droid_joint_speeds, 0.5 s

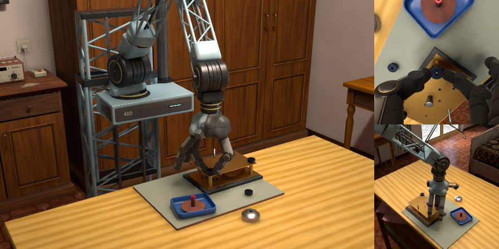R joints -15 31 -19 105 14 46 134, 702 5 87, 0 0 -100, -81 -58 0, 18, tips 0 -22 175, 30 95 176, 0 20 178, -30 96 176. Torso joints 468. Camera 1799 -636 699, -83 43 -35, 46 89 -1

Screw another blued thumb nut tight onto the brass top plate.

[0.00, 0.00, 0.00, 0.00, 0.00, 0.00, 0.02, 0.97, 0.000, -0.018, 0.005, 0.000, 0.000, 0.000, 0.000, 0.027, 0.010, 0.000, 0.001, 0.000, 0.000]
